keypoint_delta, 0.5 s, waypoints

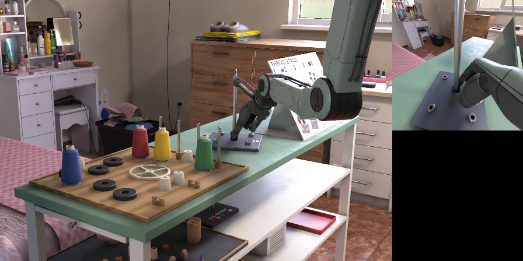R 134 425 1642, -50 85 15, 30 1 95, 7, tips 18 37 148, 21 72 150, 8 54 76, -13 51 68. Base. Camera 464, 0 25 97, 100 -1 0

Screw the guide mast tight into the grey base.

R496500491507501527508500512t508538484i507466483m500500500r500501499 B500500500
